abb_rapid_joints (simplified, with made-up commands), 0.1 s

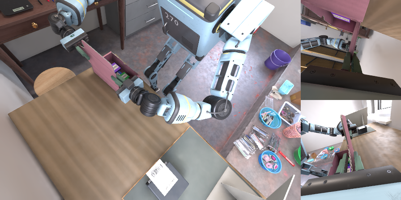R joints 85 46 -62 80 -33 67 -83, 551 -153 911, -8 98 -18, 99 7 -9, 19. L joints 75 32 -50 93 118 -48 120, 539 15 911, 5 -98 -18, 99 7 -8, 5. Torso joints 369. Base. Camera 741 332 1448, -40 -23 -89, -71 69 15
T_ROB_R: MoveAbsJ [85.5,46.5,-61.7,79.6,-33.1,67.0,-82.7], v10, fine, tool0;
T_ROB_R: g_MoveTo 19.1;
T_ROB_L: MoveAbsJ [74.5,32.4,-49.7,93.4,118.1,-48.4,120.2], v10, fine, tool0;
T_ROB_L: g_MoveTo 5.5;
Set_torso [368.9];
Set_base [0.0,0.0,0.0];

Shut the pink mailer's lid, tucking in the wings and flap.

T_ROB_R: g_MoveTo 22.8;
T_ROB_L: MoveAbsJ [74.5,32.5,-49.8,93.5,117.8,-48.0,120.3], v10, fine, tool0;
T_ROB_L: g_MoveTo 0.1;
Set_base [0.0,0.1,0.0];
